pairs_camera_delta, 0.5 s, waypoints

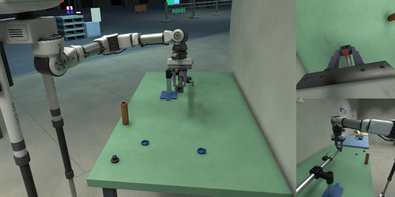R 150 -68 1198, 1 98 19, -99 -1 16, 37. Base. Camera 578, -4 -92 -38

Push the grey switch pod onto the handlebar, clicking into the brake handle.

position x=+1 y=+6 z=+5 rotation rx=+9.1 ry=+0.2 rz=-1.5 grip=-37 | base forward=+0 left=+0 turn_left=+0.0
